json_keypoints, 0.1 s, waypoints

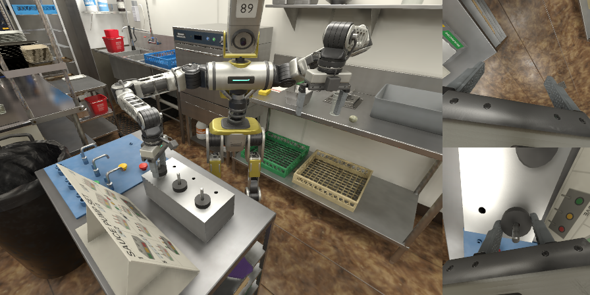R 427 -330 137, 0 0 -100, 96 -28 0, 51. L 452 199 372, 0 0 -100, 0 100 0, 110. Base. Camera 1055 -130 646, -83 4 -55, 5 100 0
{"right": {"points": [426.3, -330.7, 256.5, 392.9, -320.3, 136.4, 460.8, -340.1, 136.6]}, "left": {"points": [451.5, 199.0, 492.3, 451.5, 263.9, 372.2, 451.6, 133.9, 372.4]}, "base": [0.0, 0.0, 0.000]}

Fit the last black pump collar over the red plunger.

{"right": {"points": [426.2, -330.8, 254.7, 414.9, -302.8, 134.7, 439.1, -358.8, 134.8]}, "left": {"points": [452.0, 199.4, 492.4, 451.9, 264.3, 372.3, 452.1, 134.3, 372.4]}, "base": [-0.1, 0.0, 0.000]}
